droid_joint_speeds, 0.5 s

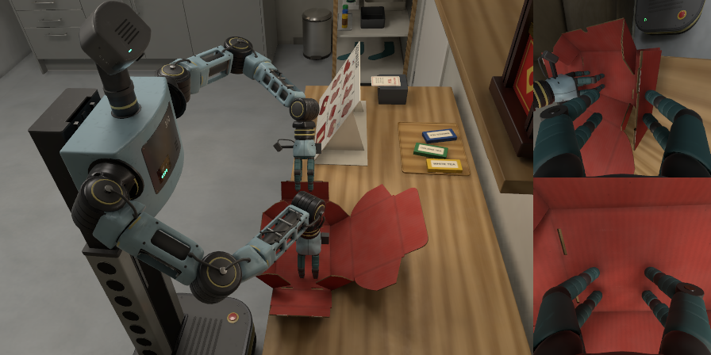R joints 55 15 -76 79 57 -87 -32, 466 -30 17, 0 0 -100, -4 100 0, 58, tips 19 -37 131, 19 37 131, -19 36 131, -19 -37 131. L joints 78 67 -95 110 108 -53 -55, 437 170 130, 4 -57 -82, -5 82 -57, 58, tips 18 37 131, 19 -37 131, -19 -37 131, -19 38 131. Torso joints 751. Base. Camera 549 -808 1033, -17 73 -66, 98 16 -8

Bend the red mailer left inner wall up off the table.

[0.00, 0.00, 0.00, 0.00, 0.00, 0.00, 0.00, 0.50, 0.000, 0.000, 0.000, 0.000, 0.000, 0.000, 0.000, 0.003, 0.000, 0.000, 0.000, 0.000, 0.03, 0.06, -0.04, 0.00, 0.05, -0.01, -0.08, 0.48, 0.000, 0.000, 0.000, 0.000, 0.000, 0.000, 0.000, 0.000, 0.000, 0.000, 0.000, 0.000, 0.000, 0.000, 0.000, 0.000]
